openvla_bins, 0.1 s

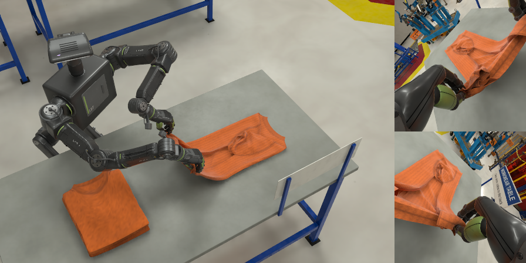R -18 151 1875, 6 68 73, 91 -34 25, 3, tips 15 41 122, 22 59 125, 3 59 124, -13 54 122, -28 56 110. L -143 2 2004, 1 63 77, -95 24 -18, 0, tips 16 -44 122, 21 -57 125, 4 -55 124, -12 -53 121, -27 -54 109. Base. Camera 1721, -1 -64 -77

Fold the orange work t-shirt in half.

128 128 128 128 128 128 0 128 128 128 128 128 128 128 128 128 128 128 128 128 128 128 129 128 128 128 128 128 0 128 128 128 128 128 128 128 128 128 128 128 128 128 128 128 133 137 128
